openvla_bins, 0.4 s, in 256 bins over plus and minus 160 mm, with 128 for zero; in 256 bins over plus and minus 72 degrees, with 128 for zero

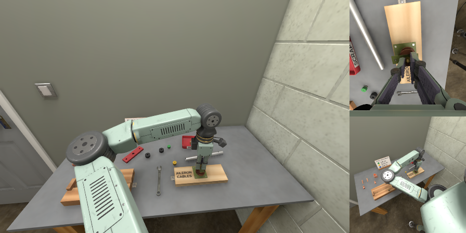R 112 208 552, 0 86 51, -3 51 -86, 10. Base. Camera 548, 0 -86 -51

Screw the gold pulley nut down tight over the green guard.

129 127 130 128 198 170 0 128 128 128
